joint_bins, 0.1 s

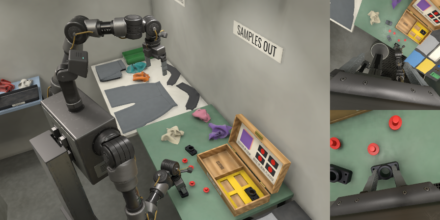R joints -7 14 -22 114 6 -90 39, 387 -233 32, 25 -8 -96, -33 -95 -1, 39. L joints 160 -14 -137 75 -26 81 -161, 456 -37 680, 0 0 -100, 0 -100 0, 110. Torso joints 926. Base. Camera -250 -1035 1376, 47 64 -61, 76 -64 -9

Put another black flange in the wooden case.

128 128 128 130 128 126 128 57 128 128 128 128 128 128 128 255 128 128 128 128
